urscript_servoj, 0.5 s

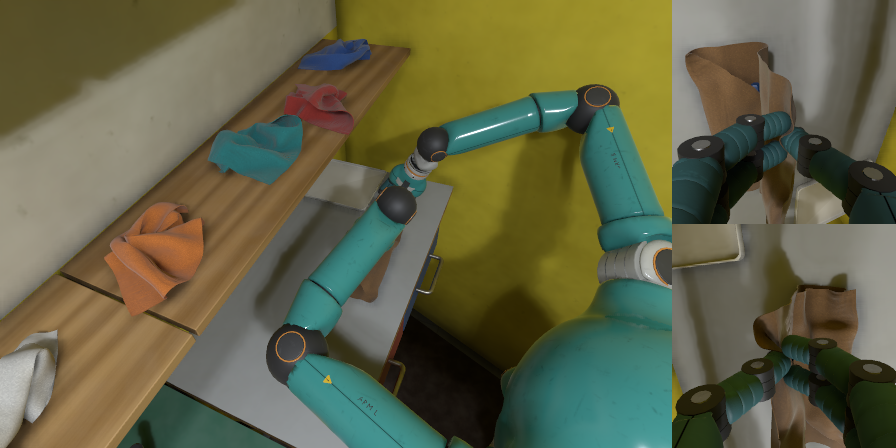R joints 145 75 -115 103 100 -55 -142, 606 -209 946, 40 12 -91, -88 -24 -41, 0, tips 0 -4 147, 12 7 148, -12 7 148. L joints 117 35 -62 96 -112 99 97, 557 -38 958, 44 -3 -90, 87 25 42, 0, tips 0 7 147, 12 -4 147, -12 -5 148. Torso joints 373. Base. Camera 146 392 1659, 52 -47 -71, -72 -69 -7
servoj([2.5264, 1.3109, -1.9994, 1.7964, 1.7388, -0.9550, -2.4724]) # right
rq_move(255) # right
set_thumb([0.000, -0.004, 0.147]) # right
set_index([0.012, 0.007, 0.148]) # right
set_middle([-0.012, 0.007, 0.148]) # right
servoj([2.0467, 0.6094, -1.0807, 1.6736, -1.9475, 1.7194, 1.6907]) # left
rq_move(255) # left
set_thumb([0.000, 0.007, 0.147]) # left
set_index([0.012, -0.004, 0.147]) # left
set_middle([-0.012, -0.005, 0.148]) # left
set_torso([0.373])
set_base([0.000, 0.000, 0.0000])

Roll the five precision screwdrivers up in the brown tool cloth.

servoj([2.5243, 1.3099, -1.9894, 1.7835, 1.7941, -1.0081, -2.5180]) # right
set_thumb([0.000, 0.005, 0.143]) # right
set_index([0.012, -0.001, 0.145]) # right
set_middle([-0.012, -0.001, 0.145]) # right
servoj([2.0372, 0.6020, -1.0628, 1.6726, -1.9086, 1.7275, 1.7022]) # left
set_thumb([0.000, -0.003, 0.142]) # left
set_index([0.012, 0.004, 0.144]) # left
set_middle([-0.012, 0.005, 0.144]) # left
